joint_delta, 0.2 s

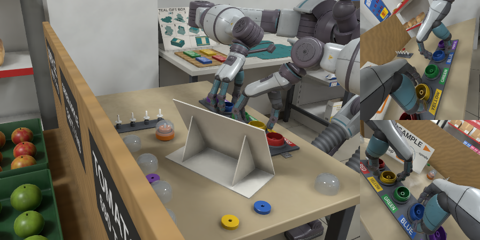R joints 129 44 -91 132 58 -77 72, 615 -21 40, 0 0 -100, 94 35 0, 57, tips 21 18 153, 30 96 155, 6 96 155. L joints 127 65 -88 132 74 -59 32, 614 147 41, 0 0 -100, -77 64 0, 57, tips 21 -19 153, 30 -96 155, 6 -96 155. Torso joints 294. Base. Camera 1214 885 477, -38 -82 -43, -91 42 1

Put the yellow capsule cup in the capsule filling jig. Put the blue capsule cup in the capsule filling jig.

R509500510499516494495509t500497500i500504500m500505500 L510499510498518489496510t500505500i500495500m500494500 B500500500
